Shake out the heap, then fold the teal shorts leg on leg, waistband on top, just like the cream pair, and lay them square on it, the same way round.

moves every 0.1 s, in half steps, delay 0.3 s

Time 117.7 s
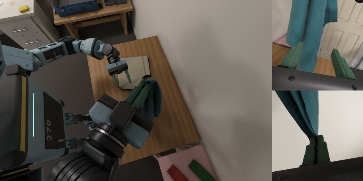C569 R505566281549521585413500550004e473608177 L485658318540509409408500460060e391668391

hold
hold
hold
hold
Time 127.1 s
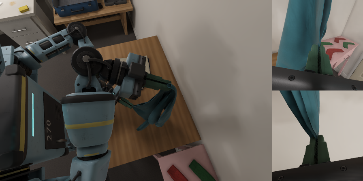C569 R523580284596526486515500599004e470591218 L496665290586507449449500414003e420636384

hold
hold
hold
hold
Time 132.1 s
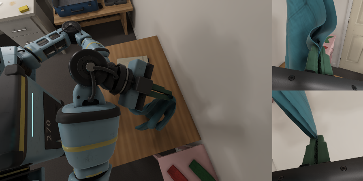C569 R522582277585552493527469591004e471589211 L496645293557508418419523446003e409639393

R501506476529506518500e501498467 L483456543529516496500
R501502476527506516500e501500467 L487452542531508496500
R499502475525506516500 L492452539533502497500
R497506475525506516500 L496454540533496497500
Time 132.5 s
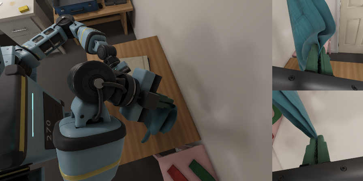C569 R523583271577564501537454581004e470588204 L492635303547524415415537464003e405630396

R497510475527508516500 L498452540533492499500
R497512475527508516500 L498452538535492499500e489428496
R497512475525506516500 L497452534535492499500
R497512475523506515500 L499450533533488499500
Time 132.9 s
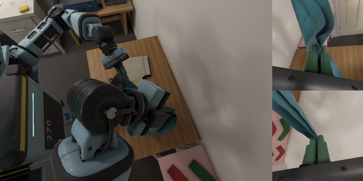C569 R523584266569572512546444569004e472591197 L490625312547543423415547474003e403616397

R497512477523506515500 L499450533529484498500
R496510481523504515500 L499450533527480499500
R496510481523504515500 L500448531525476499500
R496510479523506515500 L501448527523474499500
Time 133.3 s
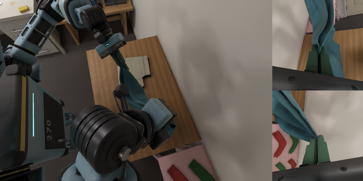C569 R522588260560576524558438553004e473596190 L490613320554562443418553480003e401603395

R496512481522506513500 L501450527522474501500e491442476
R495512483522506513500 L499452524520476500500
R497510485520506512500 L497454522519476498500
R498510489516504512500 L500464518516480499500
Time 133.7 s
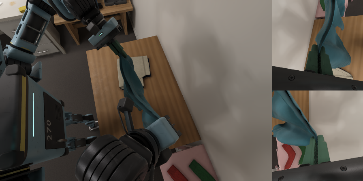C569 R521590256553578534566437542004e473601184 L490603326561569462421557476003e399591390

R498506491512502509500 L501470515515484499500
R497504493 L500482508
R499500496502502500500
R500498498
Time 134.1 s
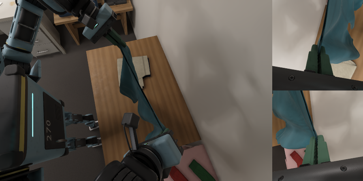C569 R520592253547577544573438530004e473605179 L490593331566573484426561471003e399582385

R500498498500500500500 L498500502500500500500
hold
R503500496
L500500502
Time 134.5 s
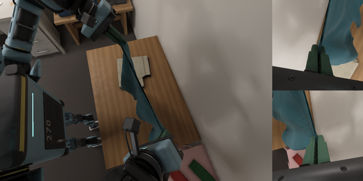C569 R520592253547576545573438529004e473606179 L490592331566573486426561471003e399582385

hold
hold
hold
hold
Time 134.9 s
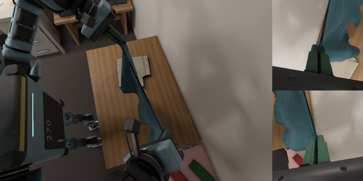C569 R520592253546576545573438529004e473606179 L490592331566573486426561471003e399582384

hold
hold
hold
hold
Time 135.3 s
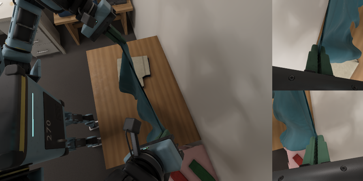C569 R520592253546576545573438529004e473606179 L490592331566573486426561471003e399582384

hold
hold
hold
hold
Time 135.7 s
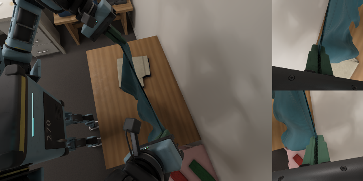C569 R520592253546576545573438529004e473606179 L490592331566573486426561471003e399582384

hold
hold
hold
hold
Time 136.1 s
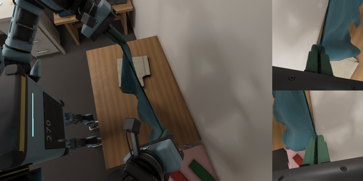C569 R520592253546576545573438529004e473606179 L490592331566573486426561471003e399582384

hold
hold
hold
hold
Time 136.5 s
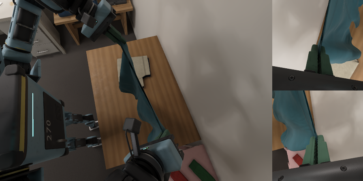C569 R520592253546576545573438529004e473606179 L490592331566573486426561471003e399582384

hold
hold
hold
hold
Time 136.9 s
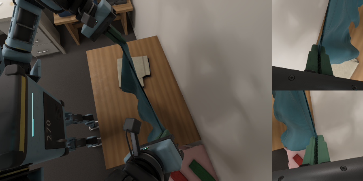C569 R520592253546576545573438529004e473606179 L490592331566573486426561471003e399582384

hold
hold
hold
hold
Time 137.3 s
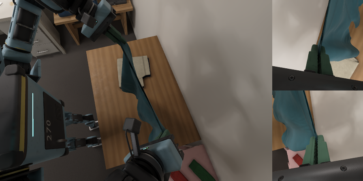C569 R520592253546576545573438529004e473606179 L490592331566573486426561471003e399582384

hold
hold
hold
hold
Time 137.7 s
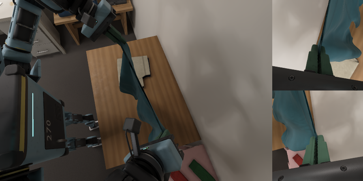C569 R520592253546576545573438529004e473606179 L490592331566573486426561471003e399582384

hold
hold
hold
hold
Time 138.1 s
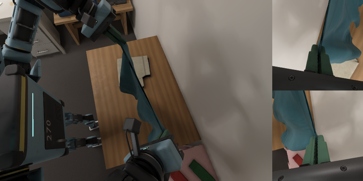C569 R520592253546576545573438529004e473606179 L490592331566573486426561471003e399582384

hold
hold
hold
hold
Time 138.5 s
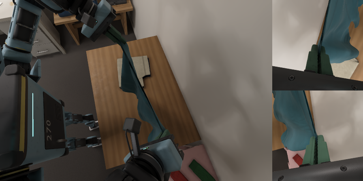C569 R520592253546576545573438529004e473606179 L490592331566573486426561471003e399582384

hold
hold
hold
hold
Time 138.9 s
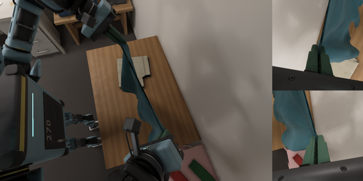C569 R520592253546576545573438529004e473606179 L490592331566573486426561471003e399582384

hold
hold
hold
R480500496497500504500 L481500494500500502500
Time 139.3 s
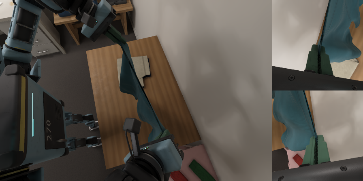C569 R520592253546576545573438529004e473606179 L490592331566573486426561471003e399582384

R476488497498502502500 L475488491500500500500
R535416518510502473500e496462522 L534414511510500473500e500476482
R607338545522500443500e496438556 L606338539520500443500e520464455
R587380532515500456500 L587380532515500456500
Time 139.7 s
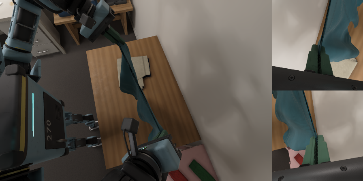C569 R519590253548576545573437529004e473605178 L488589330568572487428563472003e398581385

R479538492494500511500 L481538494496500511500
R390650459481500551500 L392652459479500551500e477532544
R400624459483500543500 L398626462482500545500e477522534
R459542481 L456544485494502519500e492504509
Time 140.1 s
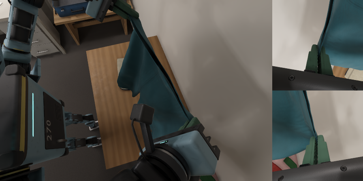C569 R528576258558565549562425525004e473599184 L498576334578561491438575476003e400577380

R543442517506500481500e497472522 L542442515508502481500e510486484
R613358546519500449500e498444557 L614356542519500449500e527472461
R604356540519500449500e496446556 L604354540519500449500e523472460
R500504498500500500500e500504498 L500504502500500498500e500504502
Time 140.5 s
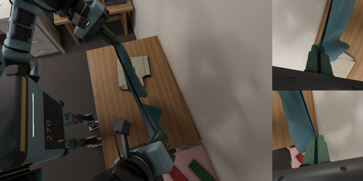C569 R523582255554570547567430527004e473603180 L493582332574567489433569474003e398580384

R398634460482500547500e502552443 L400634461482500545500e475528542
R391638455482502549500e500554443 L392640459482500549500e477530540
R446566476 L445566480
R528460512505500487500 L526460512504500489500
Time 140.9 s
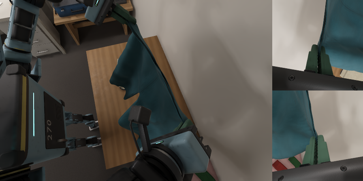C569 R519589254549575545572436529004e473602181 L489588330569571487429564472003e398579383

R602372542518498455500 L602370540518500455500e522472462
R617344545520500445500 L617342545522500445500e526468454
R523468507502502488500 L521466508505500487500e504494493
R411616465484500539500 L413618468484500538500e475526540
